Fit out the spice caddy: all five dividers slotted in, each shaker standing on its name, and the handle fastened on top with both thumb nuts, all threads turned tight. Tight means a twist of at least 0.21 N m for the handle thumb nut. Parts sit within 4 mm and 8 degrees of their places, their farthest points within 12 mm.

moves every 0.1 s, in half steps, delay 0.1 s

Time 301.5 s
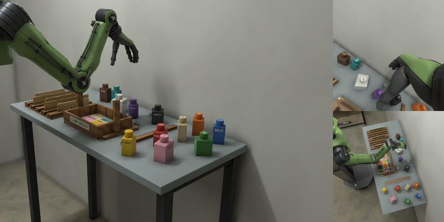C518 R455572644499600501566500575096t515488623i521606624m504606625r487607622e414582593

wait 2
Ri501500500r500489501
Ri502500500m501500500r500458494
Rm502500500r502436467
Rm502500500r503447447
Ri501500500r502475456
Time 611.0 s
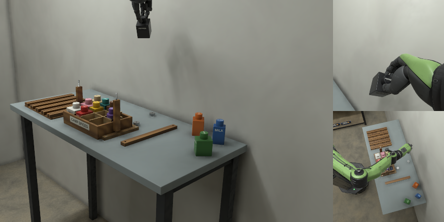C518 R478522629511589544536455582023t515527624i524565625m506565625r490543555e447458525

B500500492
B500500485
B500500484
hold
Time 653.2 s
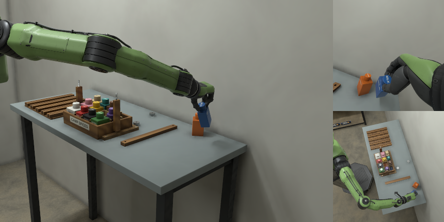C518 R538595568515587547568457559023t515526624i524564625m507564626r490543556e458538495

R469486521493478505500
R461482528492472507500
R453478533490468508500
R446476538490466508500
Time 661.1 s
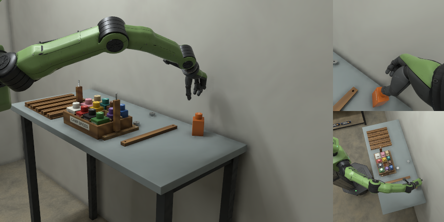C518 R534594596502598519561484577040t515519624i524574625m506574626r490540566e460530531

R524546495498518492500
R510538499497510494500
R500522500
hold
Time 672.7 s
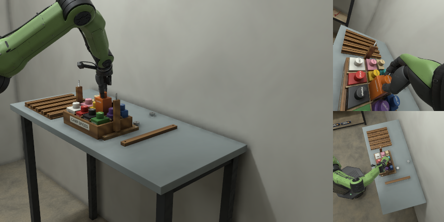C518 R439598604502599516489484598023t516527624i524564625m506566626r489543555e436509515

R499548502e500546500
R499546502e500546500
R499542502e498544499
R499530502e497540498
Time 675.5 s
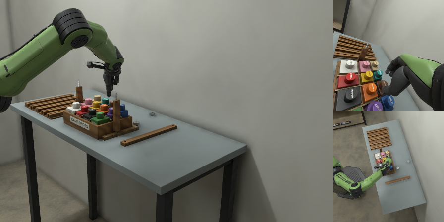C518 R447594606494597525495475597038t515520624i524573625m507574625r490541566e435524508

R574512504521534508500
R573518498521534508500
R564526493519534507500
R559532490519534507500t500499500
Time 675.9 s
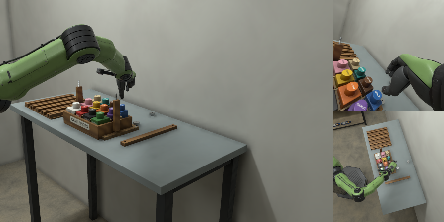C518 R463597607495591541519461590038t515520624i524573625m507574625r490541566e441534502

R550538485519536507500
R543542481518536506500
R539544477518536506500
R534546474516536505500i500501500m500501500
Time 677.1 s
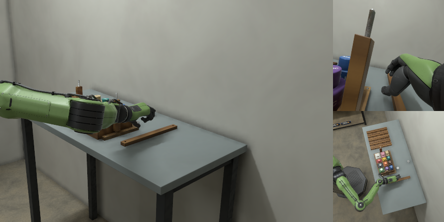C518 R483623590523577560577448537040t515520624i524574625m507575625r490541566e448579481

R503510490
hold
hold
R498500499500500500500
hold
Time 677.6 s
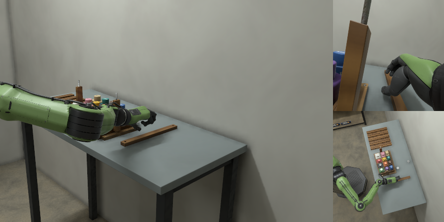C518 R483625589525577559579448533040t515520624i524574625m507575625r490541566e447584480

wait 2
R500496500
R500488500e500486500
R500480500e500480500
R500472500e498474499
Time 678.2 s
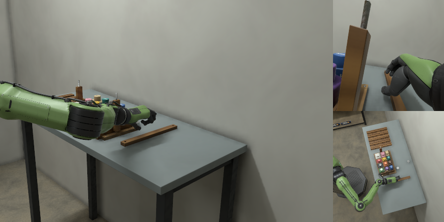C518 R483623589525577559579448533040t515520624i524574625m507575625r490541566e447583480

R500466500e500468500
R500458500e502454501
R498450499e502442504
R498444499e503430506
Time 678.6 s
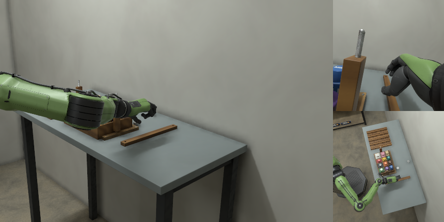C518 R484616589525577559579448533040t515520624i524574625m507575625r490541566e447575480

R498444499e503434506
R498448499e501444503
R499454497e500456500
R501452498e500454500
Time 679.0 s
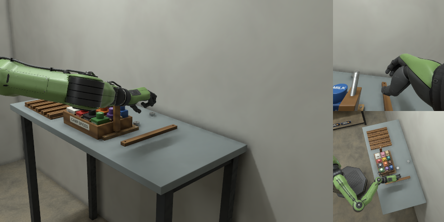C518 R483605589526577559579448533040t515520624i524574625m507575625r490541566e448562481

R501452498e500454500
R500450500e500454500
R498450499e502450501
R499448497e501448503
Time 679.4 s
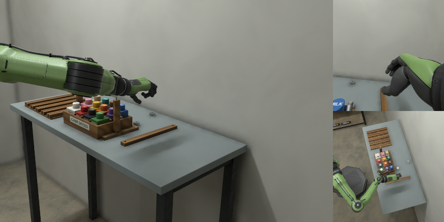C518 R483595589525577559579448533040t515520624i524574625m507575625r490541566e448553481

R499454497e500454500
R499454497e498458499
R499452497e500454500
R500450500e500450500
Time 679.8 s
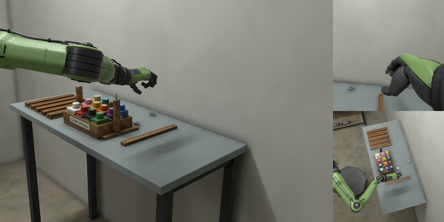C518 R483585589526577559579448533040t515520624i524574625m507575625r490541566e448543481

R498450499e500450500
R498450499e500450500
R499450497e500452500
R501452498e500454500
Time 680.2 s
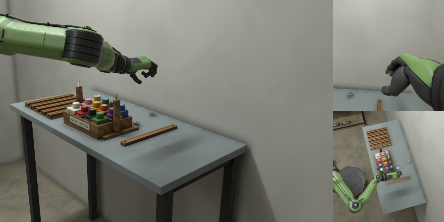C518 R483575589526577559579448533040t515520624i524574625m507575625r490541566e448533481

R501450498e502450501
R498452499e500452500
R498450499e500450500
R499452497e500452500
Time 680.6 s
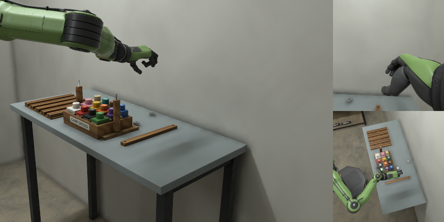C518 R483565589525577559579448533040t515520624i524574625m507575625r490541566e448522481

R501450498e500452500
R499452497e500454500
R498452499e500454500
R498452499e500452500
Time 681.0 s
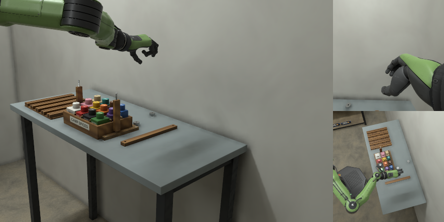C518 R483555589526577559579448533040t515520624i524574625m507575625r490541566e448513481

R498452499e500454500
R499456497e498464496
R501464498e495482493
R501474498e496488495
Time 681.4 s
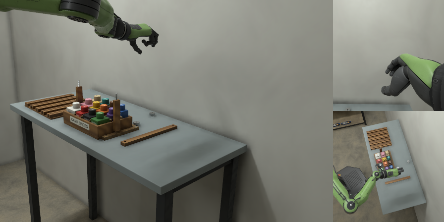C518 R483545589526577559579448533040t515520624i524574625m507575625r490541566e448504481

R500482500e498488499
R499490502e500488500
Re500492500
hold
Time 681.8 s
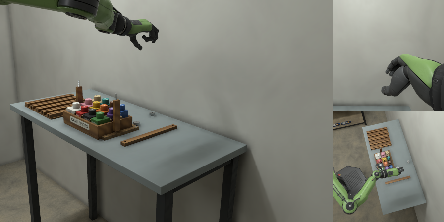C518 R484542589525577559579448533040t515520624i524574625m507575625r490541566e447502480

hold
B500500501
B504500511
B510500528
R500500504 B516501547
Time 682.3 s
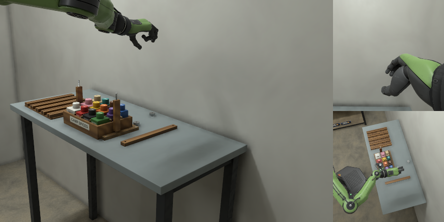C518 R482542591524576560578448535040t515520624i524574625m507575625r490541566e448501481

B520501559
R498502511 B522501563
B521501557
B516501545
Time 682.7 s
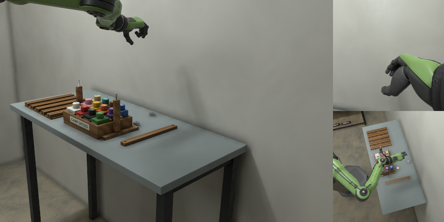C518 R470543626514577563572448547040t515520624i524574625m507575625r490541566e454502507

B509500526
R500496493
R502496492
hold
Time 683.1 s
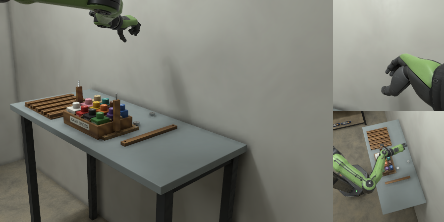C518 R463542638510577563568448552040t515520624i524574625m507575625r490541566e455501524

R500500500
hold
hold
hold
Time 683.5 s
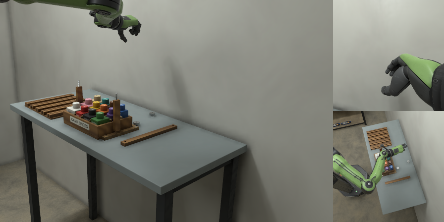C518 R464542637510577563568448551040t515520624i524574625m507575625r490541566e455501523

hold
R505508491499506502500
R508522486498512503500
R513536478499520506500
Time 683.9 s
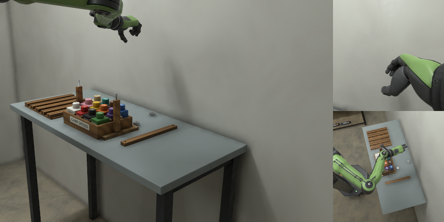C518 R465543636511577563570449550040t515520624i524574625m507575625r490541566e455501523

R518546469498526508500
R524556459495530509500
R527562453494534510500
R527564453493538512500
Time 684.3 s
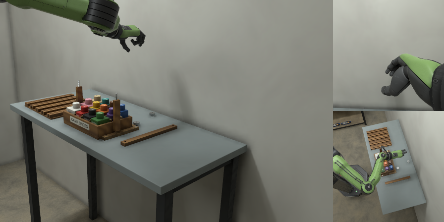C518 R469554629518579558581454537040t515520624i524574625m507575625r490541566e453513520

R526564455493538512500
R524564454490538513500
R526562455490536513500
R525562457490536513500
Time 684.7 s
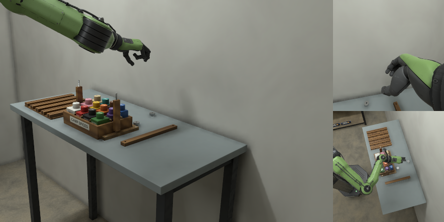C518 R475567619525584548592464516040t515520624i524574625m507575625r490541566e448529518

R524560459490536513500
R523558460487536514500
R523556460487536514500
R522556462487536514500
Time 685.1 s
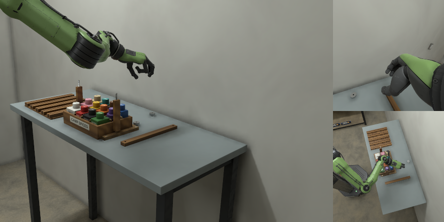C518 R480580610527590535596473494040t515520624i524574625m507575625r490541566e441541520

R520556461487536514500
R520556461487536514500
R519556463487536514500
R519554463487536514500
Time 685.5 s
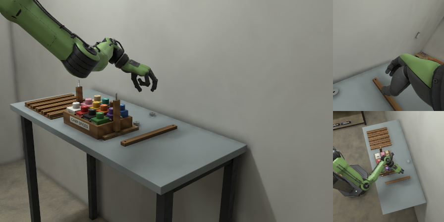C518 R484592602524595520594482472040t515520624i524574625m507575625r490541566e436549525

R518554464487534514500
R517554463486534515500
R517556463486536515500
R517556463489536515500
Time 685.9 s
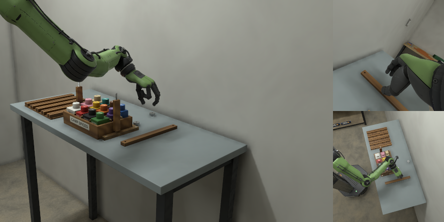C518 R487604594517598506586488450040t515520624i524574625m507575625r490541566e432554532

R515558462489534515500
R510558467490530513500
R507556472493524512500
R504548481498514508500
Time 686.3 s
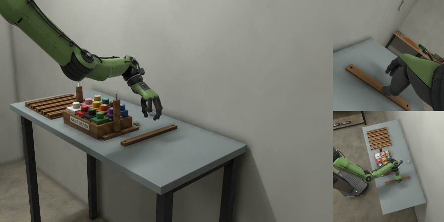C518 R490616587507600496573492433040t515520624i524574625m507575625r490541566e430556542

R503538490501506505500
R500522496
hold
hold
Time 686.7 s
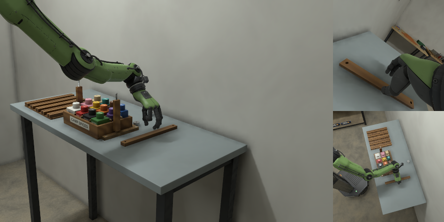C518 R490623585503600496570495429040t515520624i524574625m507575625r490541566e428556546

hold
hold
R500514500502500501500
R500528500503500502500
R500536500505500503500
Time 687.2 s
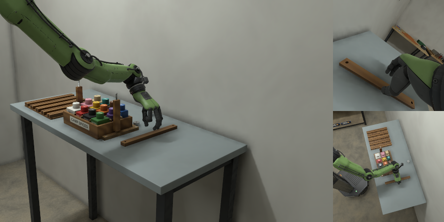C518 R490625585503600497571495429040t515520624i524574625m507575625r490541566e428556546

R502534501505500503500
R500530500
R500522500503500502500
R500512500
